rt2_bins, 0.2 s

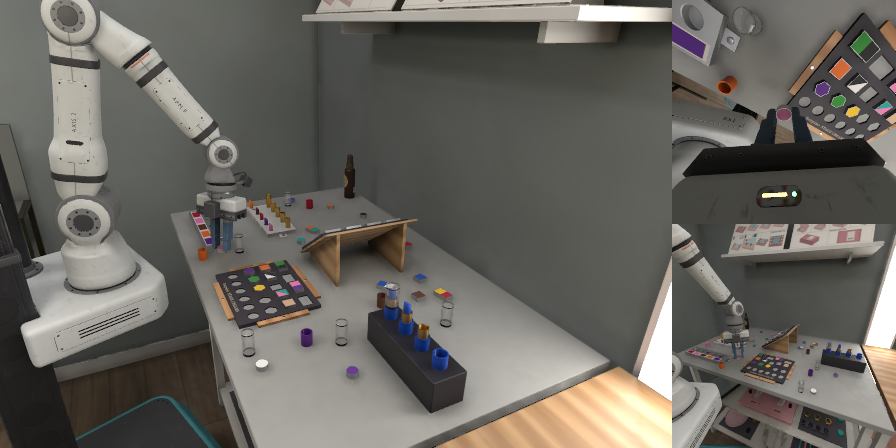R 292 -151 77, -13 -4 -99, 36 -93 -1, 22. Base. Camera -196 -1058 567, 63 66 -40, 72 -69 1

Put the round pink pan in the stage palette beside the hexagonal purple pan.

0 126 107 113 129 129 139 213 128 128 128
